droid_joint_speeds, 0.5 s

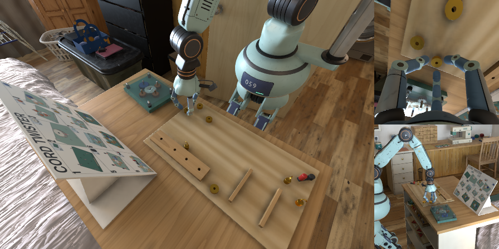R joints 18 30 118 6 24 -18, 387 -134 836, 1 0 -100, 100 -8 1, 35, tips 0 -26 147, 22 13 147, -22 13 147. Torso joints 270. Base. Camera 741 173 1306, -47 -42 -78, -64 76 -2

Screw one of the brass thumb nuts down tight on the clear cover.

[0.00, 0.06, -0.01, 0.01, -0.05, -0.01, 0.76, 0.000, 0.004, -0.002, -0.003, -0.002, -0.001, 0.006, -0.003, -0.001, 0.000, 0.000, 0.000, 0.000]
